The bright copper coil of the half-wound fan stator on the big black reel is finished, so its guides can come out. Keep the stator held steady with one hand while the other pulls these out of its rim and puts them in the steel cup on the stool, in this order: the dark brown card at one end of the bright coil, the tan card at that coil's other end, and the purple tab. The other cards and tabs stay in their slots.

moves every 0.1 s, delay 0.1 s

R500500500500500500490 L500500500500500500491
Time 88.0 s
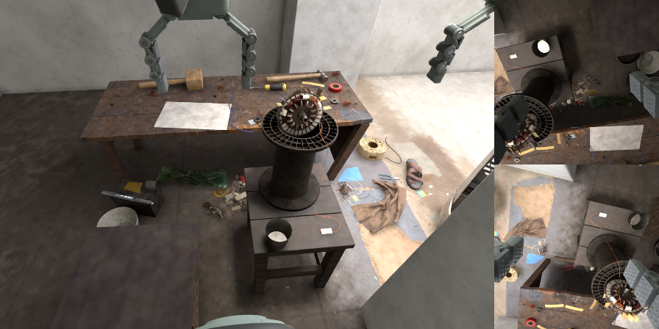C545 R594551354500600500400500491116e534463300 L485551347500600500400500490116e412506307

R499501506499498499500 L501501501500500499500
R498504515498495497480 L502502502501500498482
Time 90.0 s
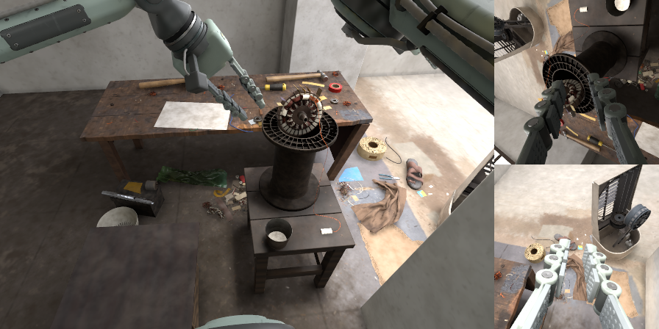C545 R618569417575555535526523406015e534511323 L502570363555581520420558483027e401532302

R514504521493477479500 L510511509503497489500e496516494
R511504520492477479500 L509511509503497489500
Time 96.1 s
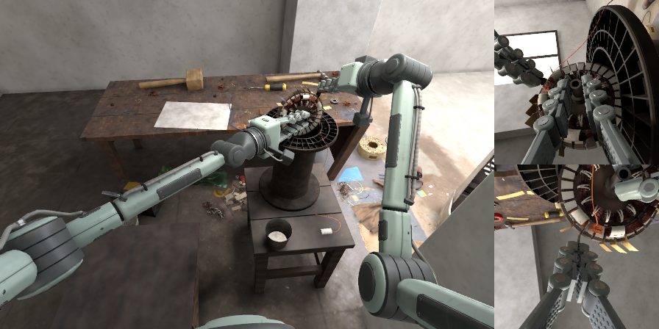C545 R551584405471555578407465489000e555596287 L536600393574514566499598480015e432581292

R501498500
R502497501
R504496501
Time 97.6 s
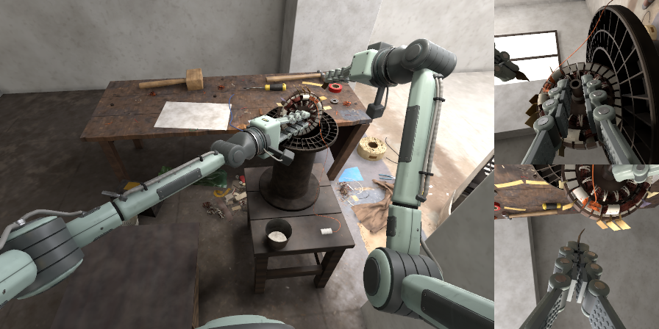C545 R553574401468552579407468483000e557595287 L536600393574514566499598480015e432581292

R483499477511488496500
R483503477511487495500
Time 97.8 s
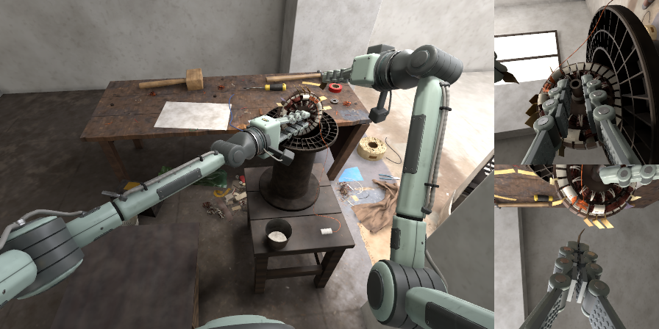C545 R550573396463548580408473473000e558598283 L536600393574514566499598480015e432581292

R484510473508487494500
R487517469505486492500e510512471
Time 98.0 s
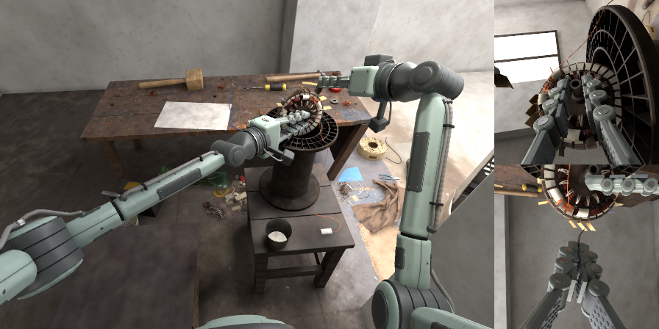C545 R546573391457542580410479463000e559601277 L536600393574514566499598480015e432581292

R493525465502486491500e514511470
R499532464498487490500e518509471
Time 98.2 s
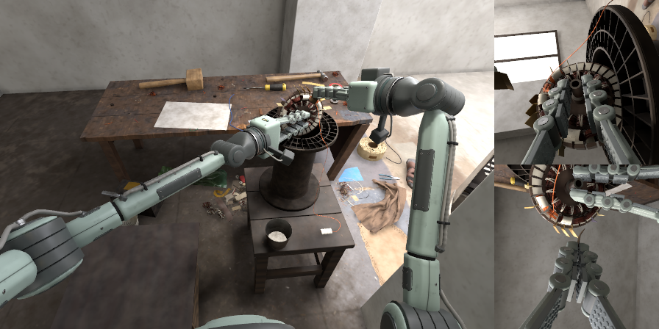C545 R543577384452541577413486453000e561604271 L536600393574514566499598480015e432581292

R504537464494489489500
R506539465492491489500
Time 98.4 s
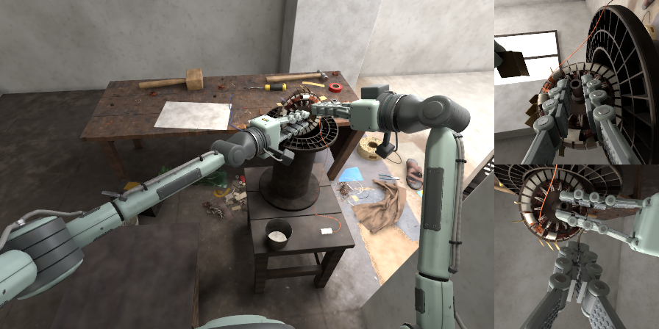C545 R542583376448546572417492445000e565606264 L536600393574514566499598480015e432581292

R505541467491492489500
R502542469490491489500
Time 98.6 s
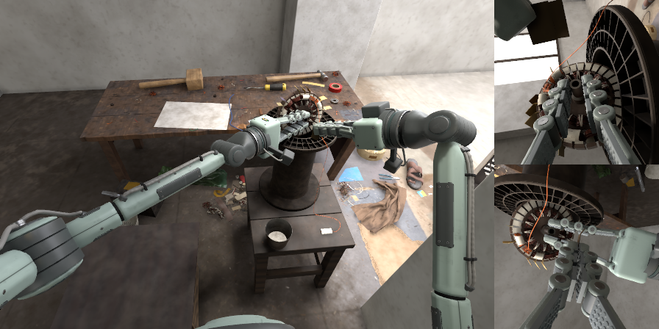C545 R544592368447554566420496440000e569607258 L536600393574514566499598480015e432581292

R499544471490491489500e512500483
R495545473490492489500e507500485
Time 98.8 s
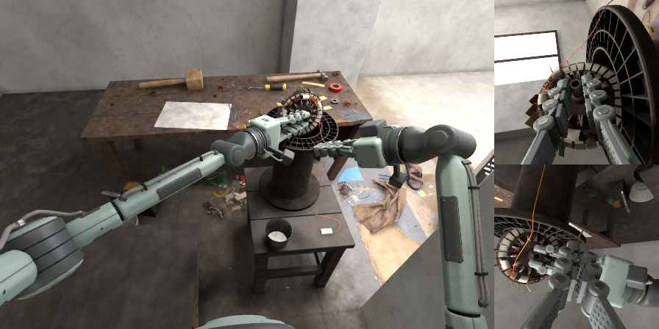C545 R544601361448562558424498435000e573607253 L536600393574514566499598480015e432581292

R490545476489492490500e504500489
R487545479489492491500
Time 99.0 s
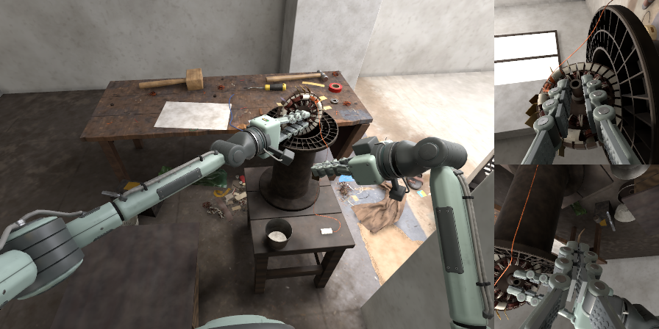C545 R543611355450571550428499430000e575607249 L536600393574514566499598480015e432581292

R484546482490492492500
R482545486491493493500
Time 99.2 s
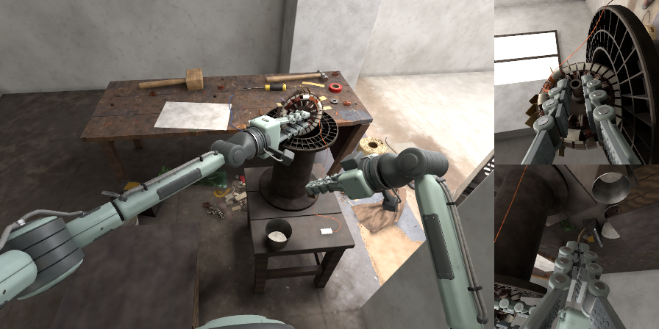C545 R540621351453578541433498426000e576607248 L536600393574514566499598480015e432581292

R482543490492495494500
R482540494494496495500e490502502
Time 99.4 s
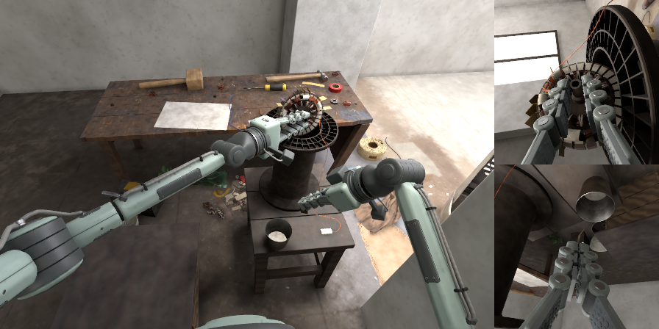C545 R536631347455583533437496423000e575607247 L536600393574514566499598480015e432581292

R484534498496497496500e489503502
R487527500498498497500e491502503
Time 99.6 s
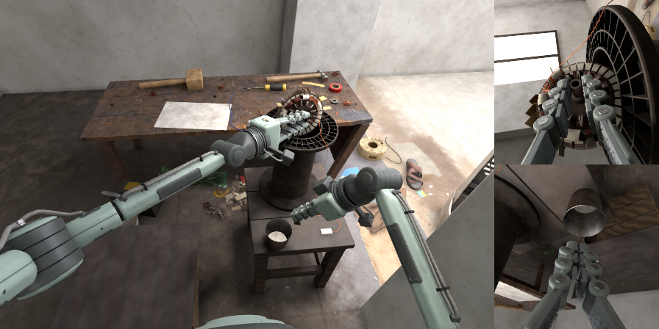C545 R532640346457586527439495421000e573608248 L536600393574514566499598480015e432581292

R490520502
R493513502
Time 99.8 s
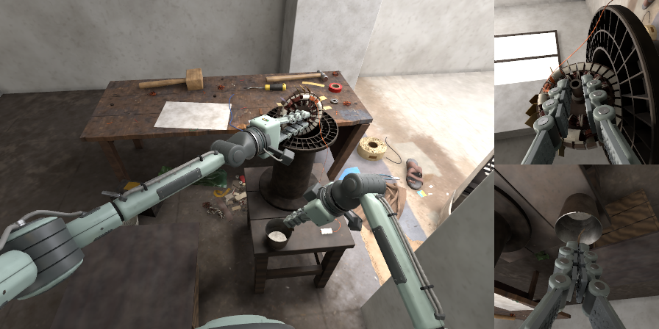C545 R529646346459588525440495420000e571608249 L536600393574514566499598480015e432581292

R497506502500500500500
R499502501
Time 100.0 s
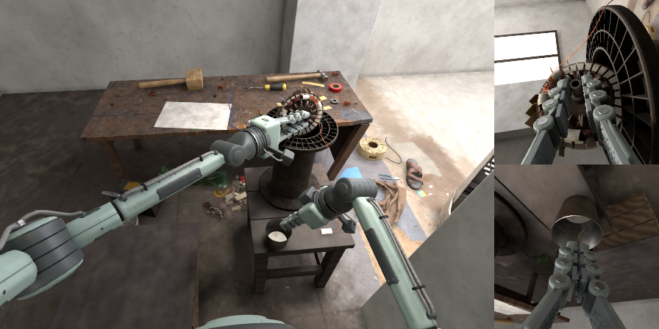C545 R528649346459588525440495420000e570608249 L536600393574514566499598480015e432581292

hold
hold
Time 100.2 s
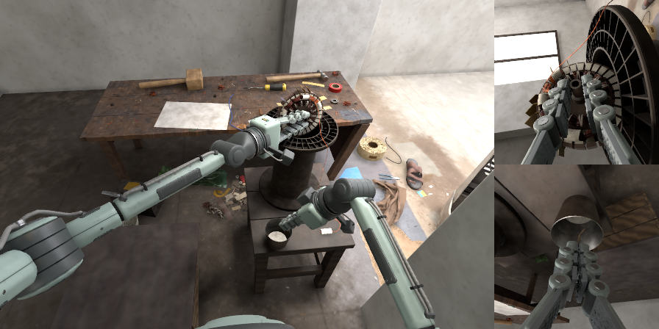C545 R527650347459588525441495420000e570608249 L536600393574514566499598480015e432581292

R498505502
R496512504
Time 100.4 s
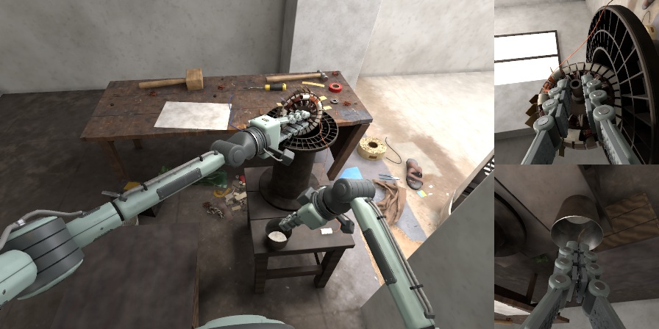C545 R527650347459588525440495420000e570608249 L536600393574514566499598480015e432581292

R494518505
R493521505
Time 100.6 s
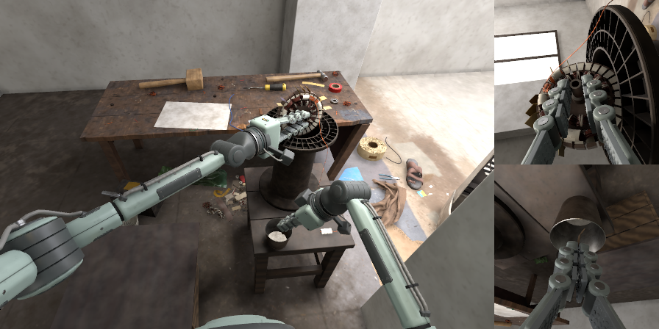C545 R526654348459588524441495420000e569608250 L536600393574514566499598480015e432581292

R493521504
R494520504
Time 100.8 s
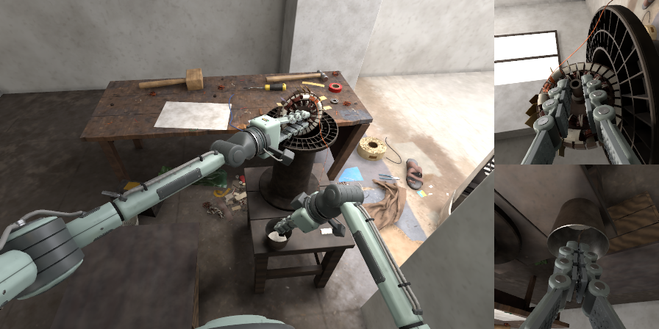C545 R525658349459588524441495420000e568608251 L536600393574514566499598480015e432581292

R495517503
R496512502500500500510
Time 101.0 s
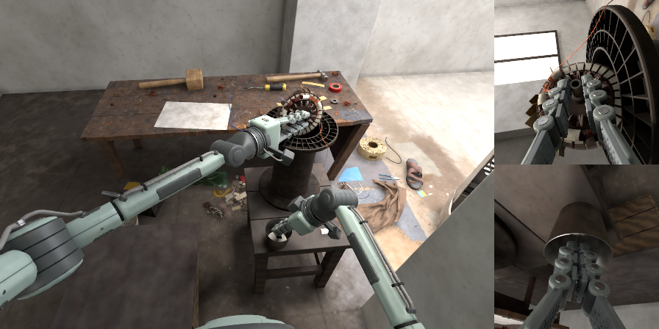C545 R523663350459588524441495420000e567608251 L536600393574514566499598480015e432581292

R497506501500500500503
R499501501
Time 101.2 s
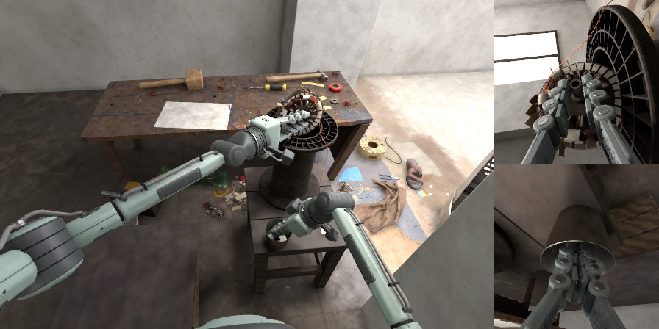C545 R523665350459588524441495420000e566608252 L536600393574514566499598480015e432581292

R503494499
R506487497
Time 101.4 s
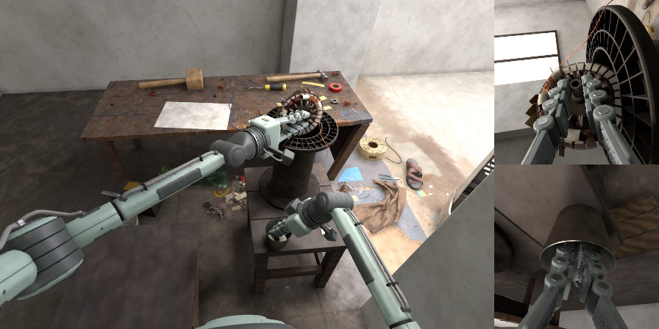C545 R522665350459588524441495420011e566608252 L536600393574514566499598480015e432581292

R509479495e505500494
R511473495501500500500e507500493
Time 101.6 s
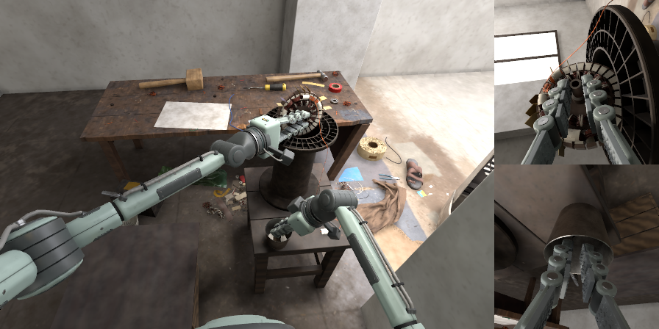C545 R524661349459588525441495420008e567608251 L536600393574514566499598480015e432581292

R513468495502499501500e510499494
R515464496502499501500
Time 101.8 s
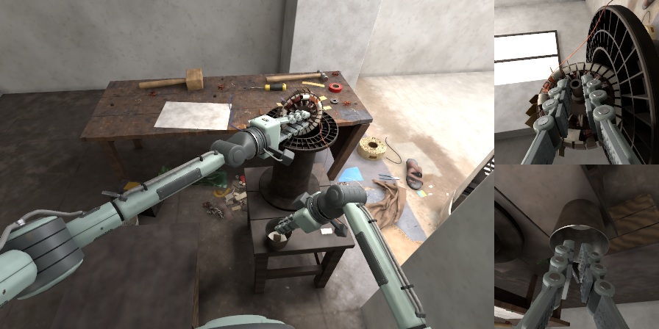C545 R527655348459587526441496420008e568608250 L536600393574514566499598480015e432581292

R516461498503499501500
R517459499505499501500
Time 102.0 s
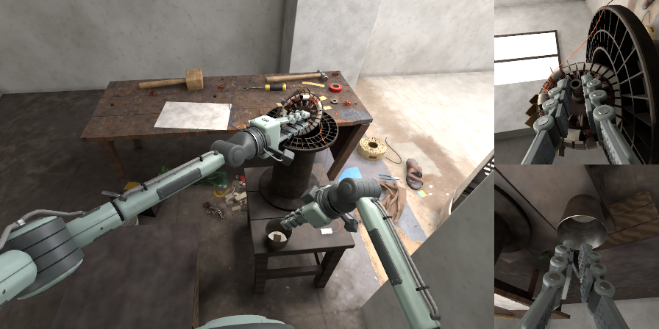C545 R530646347458587527441497419008e571608249 L536600393574514566499598480015e432581292

R517457502507499502500
R518456506509498502500e513497500
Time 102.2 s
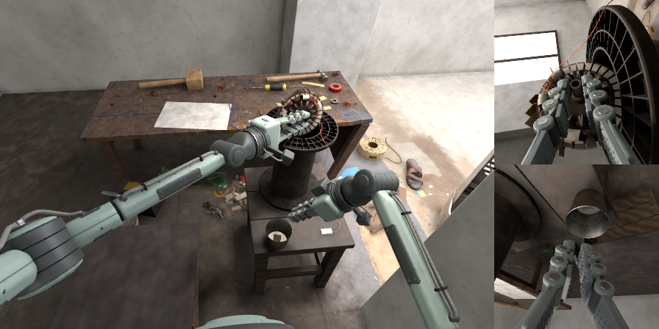C545 R534637347457585531442500419008e575607248 L536600393574514566499598480015e432581292

R518455511511498503500e511497502
R518454515514498504500e511496503
